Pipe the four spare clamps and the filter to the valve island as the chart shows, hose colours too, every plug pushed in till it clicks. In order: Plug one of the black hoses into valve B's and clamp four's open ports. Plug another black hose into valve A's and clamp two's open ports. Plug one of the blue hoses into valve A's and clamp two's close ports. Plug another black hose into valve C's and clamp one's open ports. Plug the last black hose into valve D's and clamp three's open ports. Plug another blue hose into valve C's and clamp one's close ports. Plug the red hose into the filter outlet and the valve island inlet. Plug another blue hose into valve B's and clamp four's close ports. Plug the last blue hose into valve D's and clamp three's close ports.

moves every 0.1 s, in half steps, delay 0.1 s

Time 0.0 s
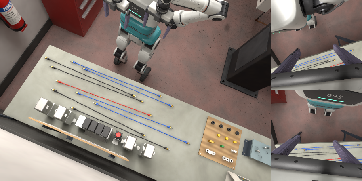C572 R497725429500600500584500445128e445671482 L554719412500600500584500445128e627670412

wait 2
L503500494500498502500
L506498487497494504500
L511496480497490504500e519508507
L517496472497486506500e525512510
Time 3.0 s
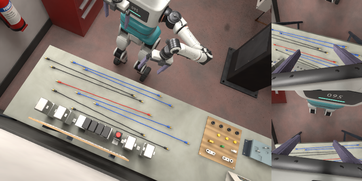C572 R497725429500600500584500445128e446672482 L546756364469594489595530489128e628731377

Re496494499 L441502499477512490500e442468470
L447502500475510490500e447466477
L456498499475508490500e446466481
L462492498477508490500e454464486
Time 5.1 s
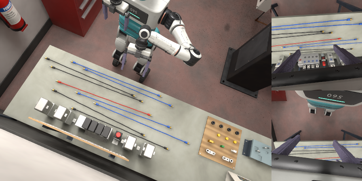C572 R494725419500600500586500449128e439671466 L524753353486586452596500472128e603712362

L500502498 B557501533
B557502533
B552502530
B543501525
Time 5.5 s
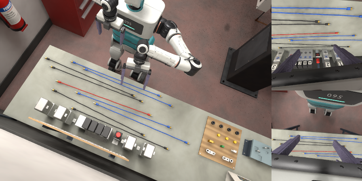C572 R488725392500600500590500457128e429671434 L525753330491587451598500482128e603712347

B531501519
B517500511
hold
L499496504
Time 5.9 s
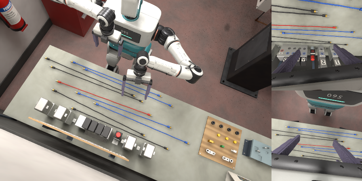C572 R487725379500600500592500462128e426671422 L526753318493587451599500487128e603712342

hold
hold
hold
hold
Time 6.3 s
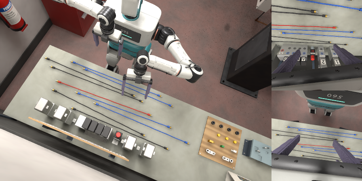C572 R487725380500600500592500462128e426671422 L526753319493587450599500487128e603712342

hold
R475518492499512504460 L506508489500494500460
R448536481496526510460 L512518474498486500460
R433544475496532512460 L516526466498482500460
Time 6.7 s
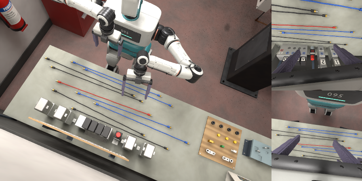C572 R483728379498600499590502456128e424672423 L527754318495586450600500490128e603713342

R429546474496534512500 L518528462496480499460
R429548474494534511460e480508511 L521528461496478499460
R429548474494534513460e484506512 L519528460496478497460
R427548476494534513460e487508506 L519528460496478497467
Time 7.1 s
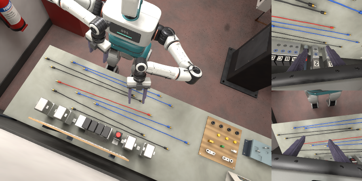C572 R468738373489599498575507434088e419675425 L531760309504585448600499506051e602716341

R427548476496534513460 L519528460496478499500
R429546474496534513460 L520528463496478499500
R429546474494534513460 L520528463498478500500
R429548476494534513500 L519528460498478500500
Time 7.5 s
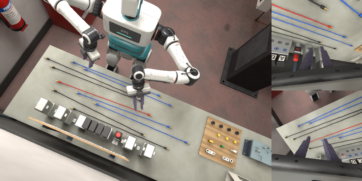C572 R452749367478598499554511416032e416678424 L536767301514584448597498523029e601719340

R429548478494536513500 L518528462496478499500
R429548476494536511500e498512488 L520528463496480499500
R429546476496534512500 L520528463496480499500
R431546477496534513500 L520528463496478499500
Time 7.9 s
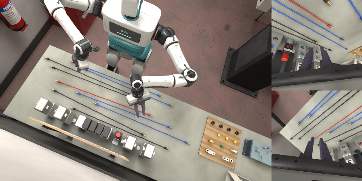C572 R436760362470595502528511405021e415681421 L540773292523583449592499539029e599722339

R431548479494534513500e490530476 L518528462496478499500
R429548476494534513500e484540475 L518528462496478499500
R429546476494534513500e482548473 L518530462496480499500
R431546479496534513500e484550471 L519532460496480499500
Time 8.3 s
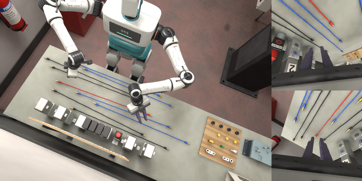C572 R420770356462592508500509400021e413690415 L545779284532581452584499554029e595725337

R431548479494534513500e490546472 L517534460496480499500
R429550476494534513500e490554472 L513540460496480499500
R431552475494532513500e497554467 L506544461498484500500
R436562469496528512500e506556462 L500548464498490500500
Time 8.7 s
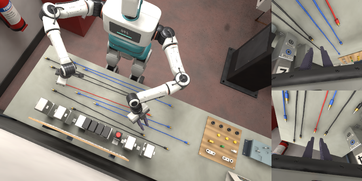C572 R404781351457589516473504404021e411701408 L548788275540580456575500567029e588729336

R443570462496524510500e508572461 L495548469
R460572461497514506500e512574461 L492542474
R478564464e520554467 L491532482
R492536476 L495516491
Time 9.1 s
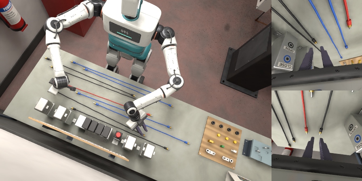C572 R394796344455587522458501409021e415716399 L547798269542580457572500569029e583733335

R499510492
L500500500500500500500
hold
hold
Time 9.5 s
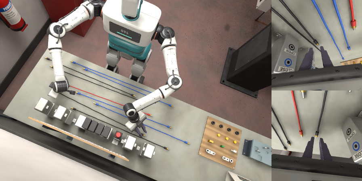C572 R393799342455587521459500409021e415717399 L547799268542580456572500569029e583734335

R498520502 L502520498500502500500
R495538505498502500500 L503538496500504500500
R495546505 L503546496500504500500
R500540502 L500538498
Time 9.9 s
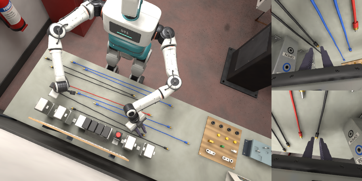C572 R392805343455587520458500409021e414720399 L547805267541580456574500568029e583737335

R500524500 L500522498
hold
L500506500
hold
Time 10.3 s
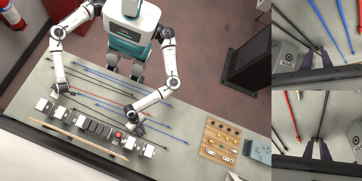C572 R392809343455587520458499409021e415722398 L547808267541580455574500567028e582738335

R500500500500500500479 L500506500502500500472
hold
hold
hold
L502502500
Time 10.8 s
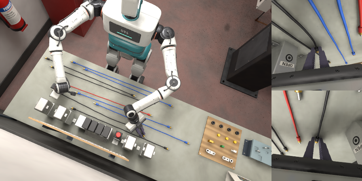C572 R392809343455587520458499409013e414722398 L547808267540580455574500567013e582738335

hold
hold
hold
R503464505502498500500 L503474505500502500500
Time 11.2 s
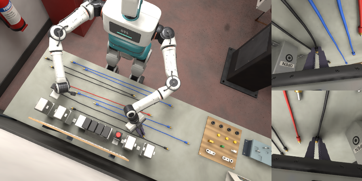C572 R392809343455587520458499409012e415722398 L547808267540580455574500567013e582738335

R507428509502492500500 L502446511500504500500
R508406513500482500500 L499424516500508500500
R510402516500474500500 L497420520500514500500
R510400516500470498500 L493418521500516500500
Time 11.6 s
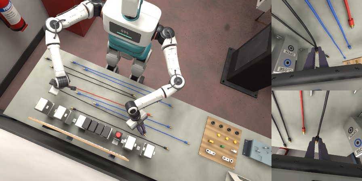C572 R394790345452587514471499404012e410709406 L547794270537580452579501562013e589731336

R512404516502468498500 L493418521502516500500
R512416512502466500500 L488420524502518498500
R515428509502466500500 L481424529500520498500
R515444505502464500500 L468432533500524500500
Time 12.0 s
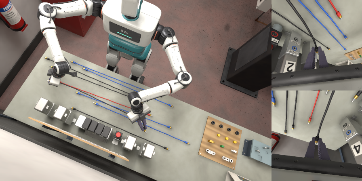C572 R397771348450587501497500400012e405699417 L544776276530580448587500550013e594723337

R516458503502464498500e490474537 L459442538502526500500
R516472501500466498500 L448452544502528500500
R516480501500466500500 L440462547500528500500
R516486499500466500500 L435474548500528498500
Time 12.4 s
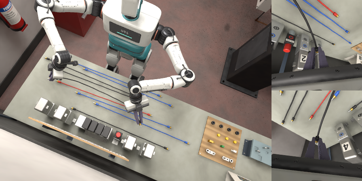C572 R400764348452587488524500403012e403695424 L533765285518580443595500530013e594718338

R519490497500464498500 L433480548502528500500
R519492497500464498500 L431486550502530500500
R518494499502466498500 L429490549500530500500
R519494497500466500500 L427492549500528500500
